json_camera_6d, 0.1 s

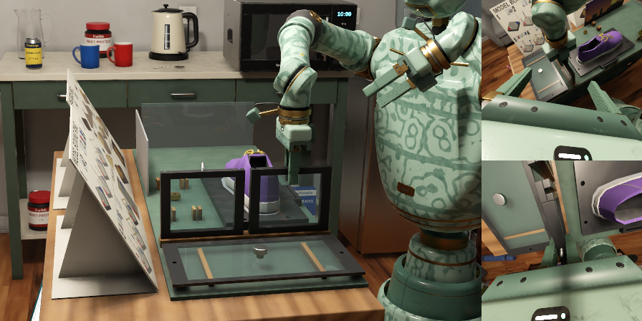R 108 35 1623, -2 96 29, -20 -28 94, 16. L 277 -131 1550, -79 55 28, 39 10 92, 110. Base. Camera 647, 3 -96 -29
{"right": {"position": [0.108, 0.035, 1.623], "rotation": [-0.979, 0.039, -0.202, -0.205, -0.284, 0.937], "gripper": 0.016}, "left": {"position": [0.277, -0.131, 1.550], "rotation": [-0.476, -0.830, 0.290, 0.388, 0.098, 0.917], "gripper": 0.110}, "base": [0.000, 0.000, 0.000]}

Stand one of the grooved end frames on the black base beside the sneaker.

{"right": {"position": [0.110, 0.015, 1.620], "rotation": [-0.976, 0.042, -0.214, -0.217, -0.283, 0.934], "gripper": 0.000}, "left": {"position": [0.277, -0.131, 1.550], "rotation": [-0.476, -0.830, 0.291, 0.388, 0.099, 0.917], "gripper": 0.110}, "base": [0.000, 0.000, 0.000]}
